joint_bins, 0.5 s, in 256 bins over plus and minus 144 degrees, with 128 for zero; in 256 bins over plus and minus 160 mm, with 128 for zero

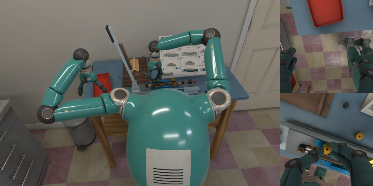R joints 154 36 -99 99 127 -73 143, 402 68 94, -1 2 -100, 52 -85 -2, 11, tips 0 -14 144, 12 15 146, -12 15 146. L joints 127 147 -56 137 -45 115 -60, 183 404 173, 0 0 -100, 0 -100 0, 126, tips 0 75 145, 12 -74 147, -12 -74 147. Torso joints 356. Base. Camera -554 28 826, 74 11 -66, 8 -99 -8

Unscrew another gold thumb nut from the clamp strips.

121 129 137 128 121 122 78 0 128 130 128 128 126 127 128 126 127 128 128 128 128 128 128 128 255 128 128 128 128 128 128 128 128 128 128 128 128 128
